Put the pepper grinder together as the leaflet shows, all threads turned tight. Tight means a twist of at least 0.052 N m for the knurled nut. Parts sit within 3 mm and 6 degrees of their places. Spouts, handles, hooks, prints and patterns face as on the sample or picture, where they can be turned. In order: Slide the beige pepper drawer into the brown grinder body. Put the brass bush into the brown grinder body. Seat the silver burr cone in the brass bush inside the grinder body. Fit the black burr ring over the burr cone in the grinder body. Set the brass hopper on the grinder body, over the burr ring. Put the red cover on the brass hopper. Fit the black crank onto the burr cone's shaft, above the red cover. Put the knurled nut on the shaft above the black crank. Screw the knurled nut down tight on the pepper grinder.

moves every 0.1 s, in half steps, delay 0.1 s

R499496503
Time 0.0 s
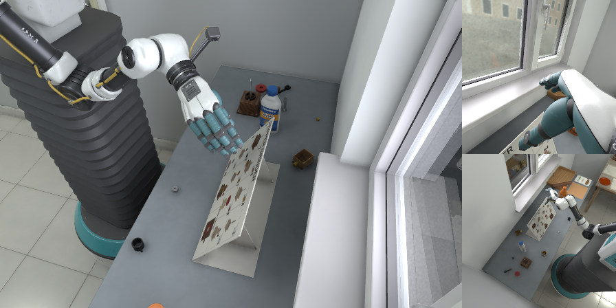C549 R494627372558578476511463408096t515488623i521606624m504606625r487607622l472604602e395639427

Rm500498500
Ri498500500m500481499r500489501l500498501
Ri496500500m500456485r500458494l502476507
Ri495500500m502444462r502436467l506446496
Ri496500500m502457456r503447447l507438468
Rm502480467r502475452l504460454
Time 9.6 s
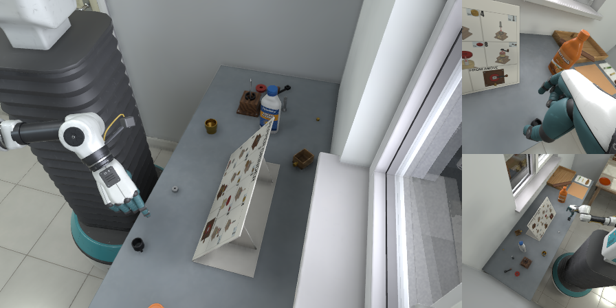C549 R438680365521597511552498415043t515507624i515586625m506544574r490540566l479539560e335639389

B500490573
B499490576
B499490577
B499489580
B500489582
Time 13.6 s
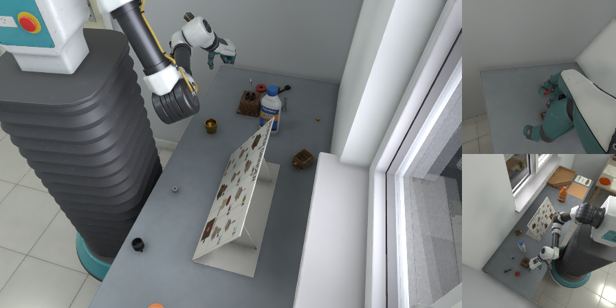C549 R483680516489597522586498552043t515507624i515586625m506544574r490540566l479539560e458639412

E359480
E371482
E397486
E431491
hold
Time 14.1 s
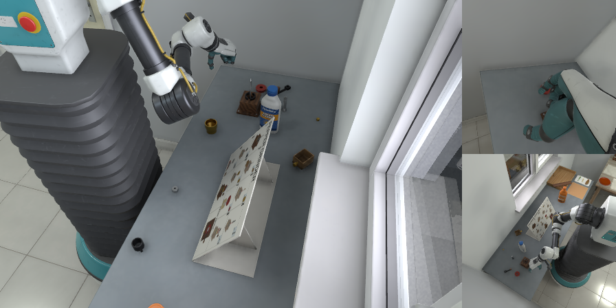C549 R483680516489597522586498552043t515507624i515586625m506544574r490540566l479539560e458639412

hold
hold
hold
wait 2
R502498501
R519498502501506494500
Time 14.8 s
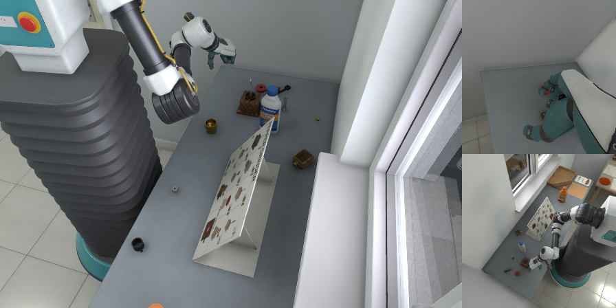C549 R483680516489597522586498552043t515507624i515586625m506544574r490540566l479539560e458639412

R541498501502512490500
R567500497503518484500
R587500493502524481500
R598500487500528480500
R602498482498532479500
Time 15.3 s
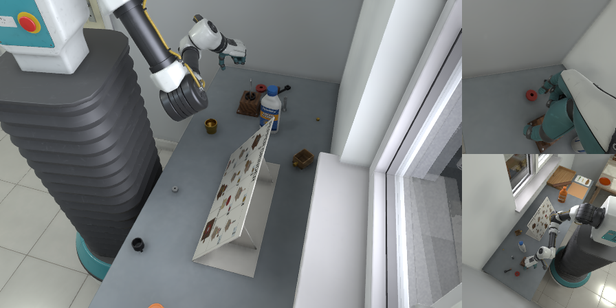C549 R497680515502597524591488541043t515507624i515586625m506544574r490540566l479539560e464636413

R604498474497534481500
R601496466497534483500
R598494458495536487500
R594494452493538490500
R592494447492538494500
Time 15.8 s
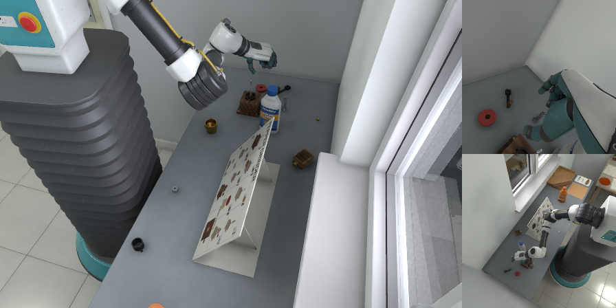C549 R525680507522596517596475513043t515507624i515586625m506544574r490540566l479539560e476629416

R590494442491538496500
R584496435490538498500
R575498431491538500500
R567504425492538503500
R556508420495538506500
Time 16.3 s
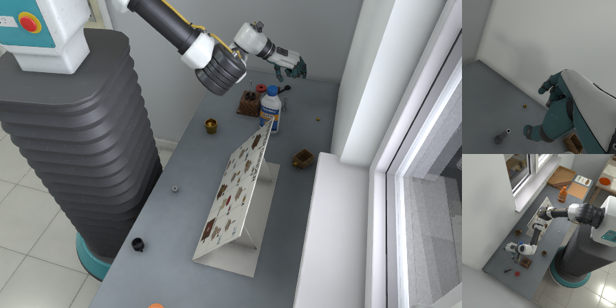C549 R548680490528596502595473482043t515507624i515586625m506544574r490540566l479539560e487619419

R545514415496538509500
R534518410497536512500
R519526405498536514500
R506532400499534517500
R495536399503532519500
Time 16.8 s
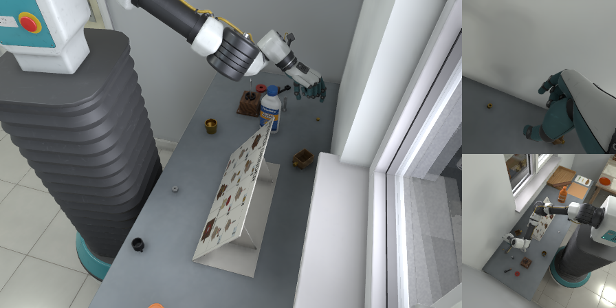C549 R559685467517598491586480452043t515507624i515586625m506544574r490540566l479539560e494608418

R488538400505530518500
R482538400505530518500
R481540397507530519500
R482538409508526517500
R483540420507522514500
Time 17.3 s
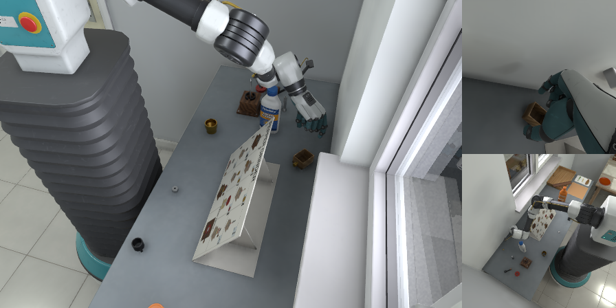C549 R556696443501600492573494431043t515507624i515586625m506544574r490540566l479539560e498596413

R485536450503512508500
R487532475500506504500
R491516496
hold
R499496502
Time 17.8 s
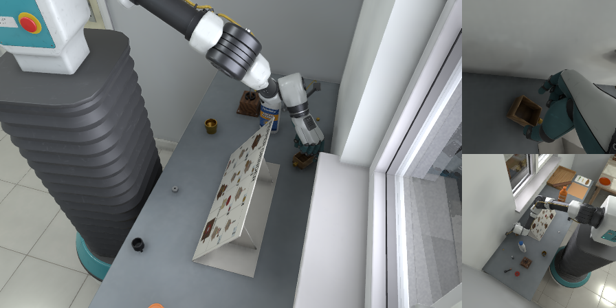C549 R553707428491600497563504422043t515507624i515586625m506544574r490540566l479539560e494603409

hold
hold
R486510496
R476526489501500498500
R475532487
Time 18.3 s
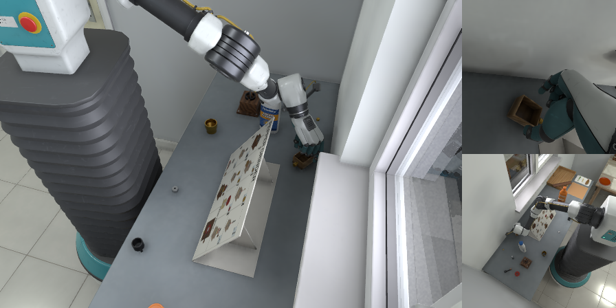C549 R552708428491600497563503422043t515507624i515586625m506544574r490540566l479539560e493604409

R482528492
R490514498500500500500
hold
hold
hold
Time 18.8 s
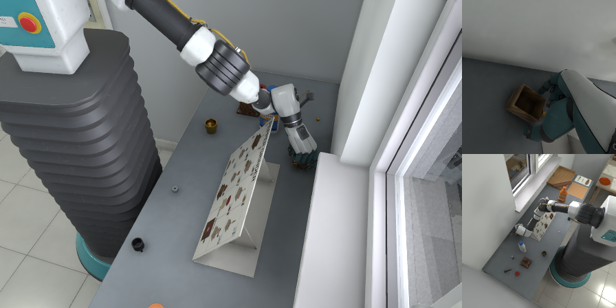C549 R549714426491600498563504422043t515507624i515586625m506544574r490540566l479539560e488611408

hold
hold
R500494500
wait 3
R497496503t500513500i500488500
hold
Rt500512500i500488500
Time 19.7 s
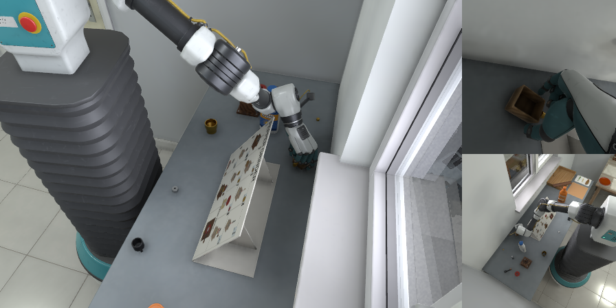C549 R549714426491600498563504422035t515513624i515581626m506544574r490540566l479539560e488611408

Rt500509500i500493500
Rt500499500i500497500
Rt501507499i501490498m500500498r500500498l500500498
Rt502514497i502482496m500500497r500500497
Rt501518496i502481495m500500497l501500497
Rt501521495i502480495m500500497r500500497
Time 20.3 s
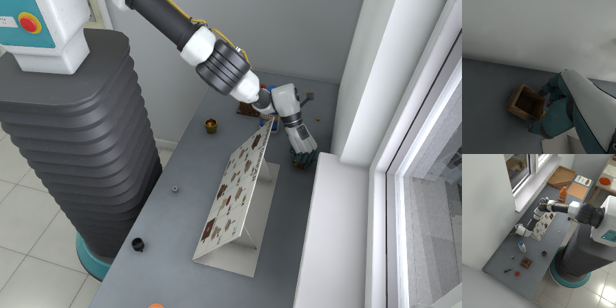C549 R549714426491600498563504422025t515519624i516573625m506544572r490540564l479539558e488611408

Ri502480495m500500497r500500497l501501497
Rm500500497
R501484503m500500497r500500497l500500498
R505462504m500500497r500500497l500500498
R512442517499500497500
R521426536498498495500m500500497r500501497l500501498
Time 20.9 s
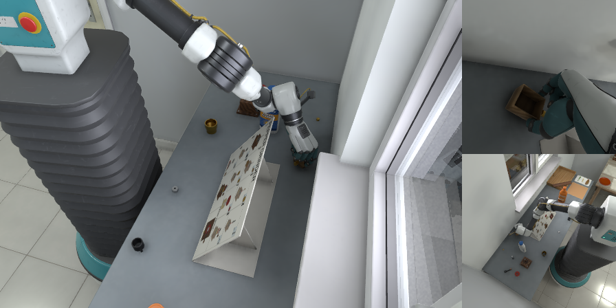C549 R549711426491600498563504422024t515519624i515573625m506544567r490540560l479540554e490607407

R528424559496496489500
R532430580495496482500
R533438592496496479500m500501498r500501499l500501499
R534440594497494477500
R528442594495492476500
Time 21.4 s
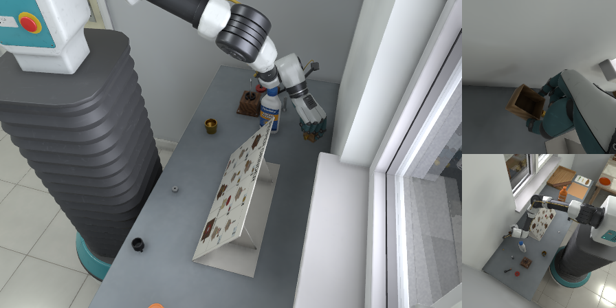C549 R558694442503600495565494424024t515520624i515573625m506544564r490541557l478541552e499595415

R520446597495492476500r499501499
R506454604496492479500
R489462607497492483500
R469474607498494486500
R453486604498494490500
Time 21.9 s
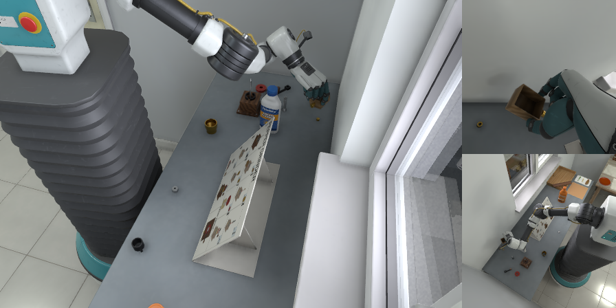C549 R562682468522597492567479429024t515520624i515573625m506545562r490542556l478542551e492614424

R438498599498496495500
R426504592499496497500
R422510585498498499500
R421512583
R419512582499498502500
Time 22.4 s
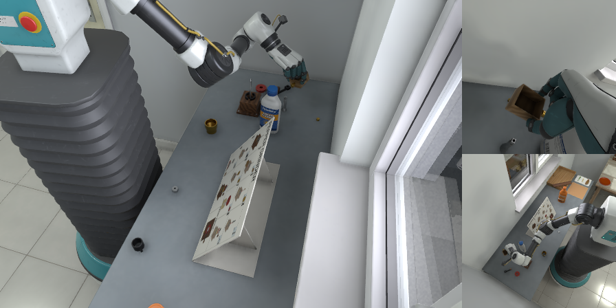C549 R547682492527596491568475432024t515520624i515573625m506545562r490542556l478542551e477634444

R416512579
R412514572502498501500
R408516564502498501500
R402518548505496504500
R396520530508496506500
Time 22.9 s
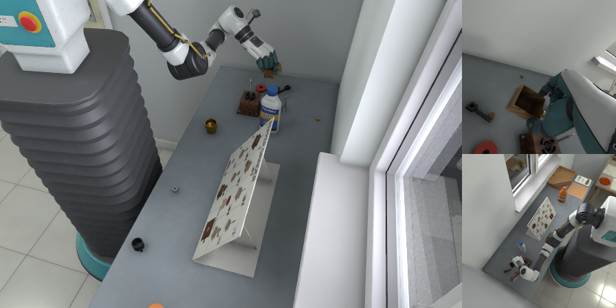C549 R525686512526596492570476433024t515520624i515573625m506545562r490542556l478542551e459642461

R395522505511498505500
R395522481513500506500
R398522458516500507500
R407524438519500506500
R420522429519500506500
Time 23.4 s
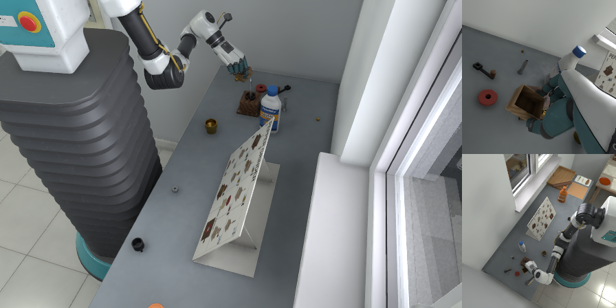C549 R498692513521598502572486432024t515520624i515573625m506545562r490542556l478542551e441649454

R433518426517500506500
R446514434513500506500
R461510450509500504500
R477504472505500502500
R490500489
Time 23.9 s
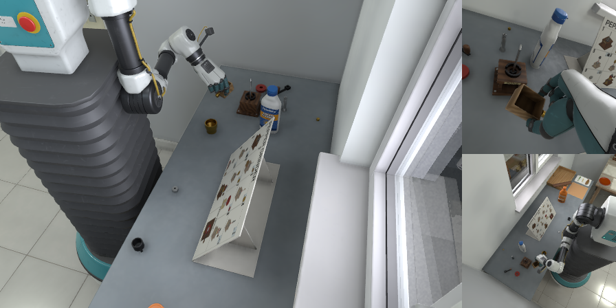C549 R481697496516597516572499431024t515520624i515573625m506545562r490542556l478542551e430651430

hold
hold
hold
hold
R497500501
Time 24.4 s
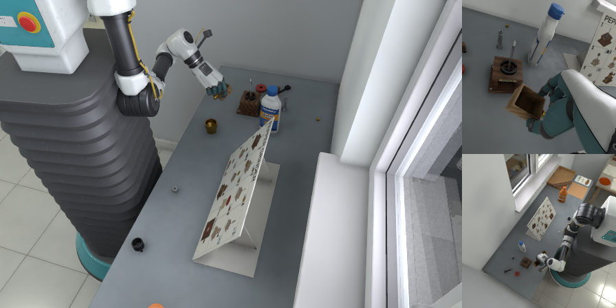C549 R480698495516597517572500431024t515520624i515573625m506545562r490542556l478542551e429650428

hold
hold
R499498502
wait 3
B503503495
B508507486
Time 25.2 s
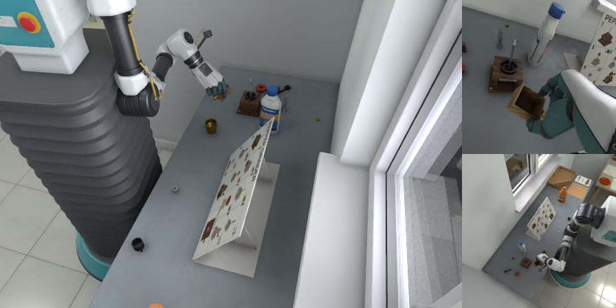C549 R480698495516597516572500431024t515520624i515573625m506545562r490542556l478542551e429650428

B514512474
B520517464
B526522455
B531525447
B535528439
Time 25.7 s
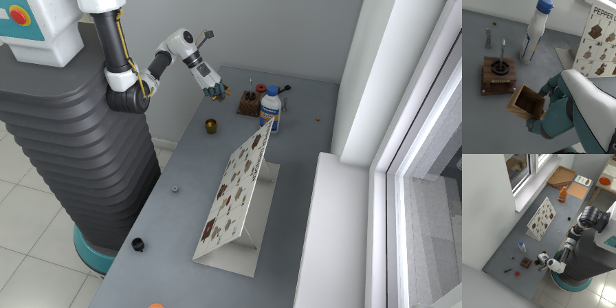C549 R479698493518597514563500422024t515520624i515573625m506545562r490542556l478542551e420650433

B539531432
B541533428
B544535424
B545535422
B546535421
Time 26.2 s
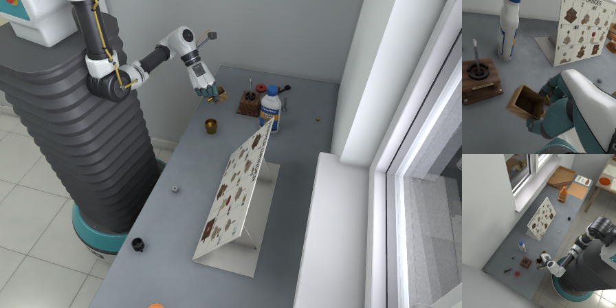C549 R475698490521597509540500408024t515520624i515573625m506545562r490542556l478542551e404650447

B545535422
B544535424
B542533428
B539531432
B535528439
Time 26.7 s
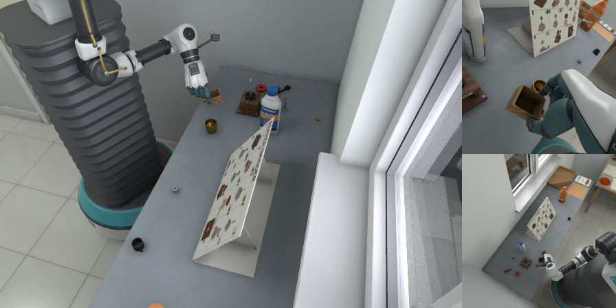C549 R471698488523597503512500401024t515520624i515573625m506545562r490542556l478542551e390650468

B530525446
B526521454
B520516464
B515512473
B508508484
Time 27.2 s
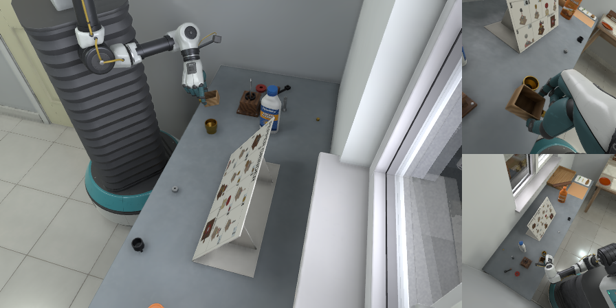C549 R468698488523597498494500400024t515520624i515573625m506545562r490542556l478542551e385650483

hold
hold
hold
hold
hold
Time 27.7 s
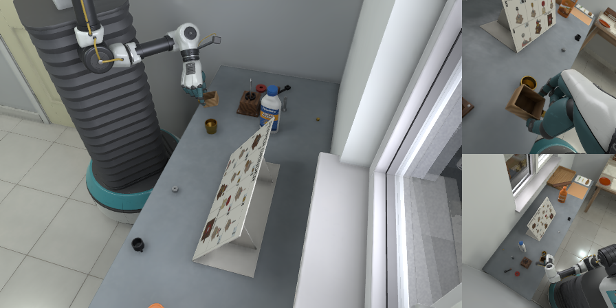C549 R468698487523597498492500400024t515520624i515573625m506545562r490542556l478542551e384650485

R504498507
R513500516500504504500
R525504528502510508500
R540508545504516512500
R552512559505520515500
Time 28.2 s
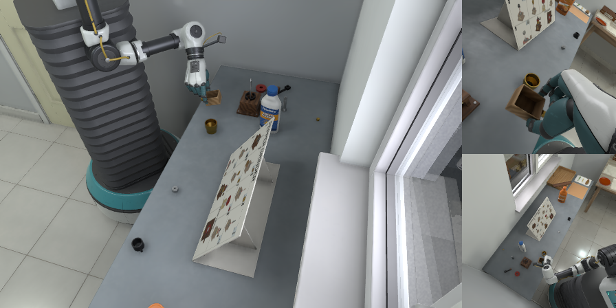C549 R471699491519598498487501401024t515520624i515573625m506545562r490542556l478542551e388651489

R563514567507522519500
R562516565508522521500
R547522544509516522500
R530524523509508522500t500520495r500501500
R514522506506504517500
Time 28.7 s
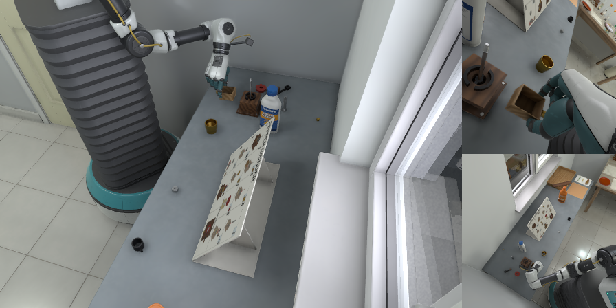C549 R484705505501600503470503405024t515520624i515573625m506545562r490542556l478542551e413648504

R505514502505502511500
R499506498503500505500
R498498501
hold
hold
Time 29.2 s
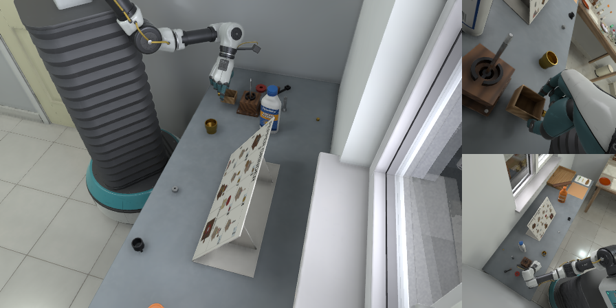C549 R485708506493600506469503405024t514520624i515573625m506545562r490543556l478542551e420646506

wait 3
R497496499
Rt503520496
R497498499
hold
hold
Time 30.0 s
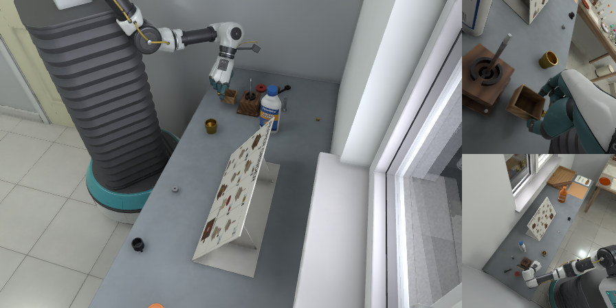C549 R485708506494600506469503405024t514519624i515573625m506545562r490543556l478542551e420646505

R498496501
R502498499498496501500
R505502497496490500500
R509506496493486499500
R510508493493484499500
R512506492496486502500
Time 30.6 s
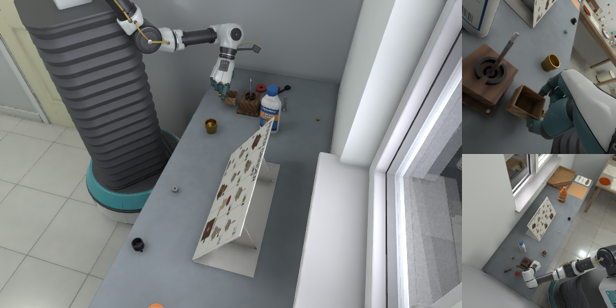C549 R486709505493600503475501403024t515519624i515573625m506545562r490543556l478542551e420646506

R513506491498488505500
R514506493500492509500
R513506496501496511500
R513502498502498508500
R507498496
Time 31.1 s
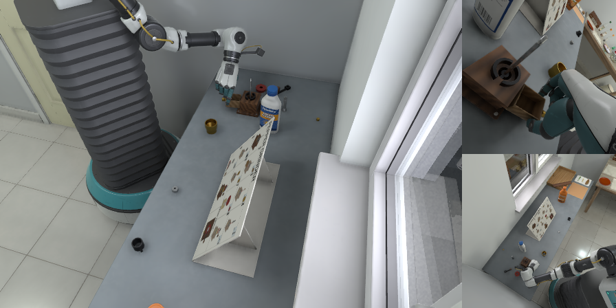C549 R490711503487599500484498401024t515519624i515573625m506545562r490543556l478542551e425644507

R502498495
R497498490
R498496492500504500500
R500496496500506500500
R504498500500510500500
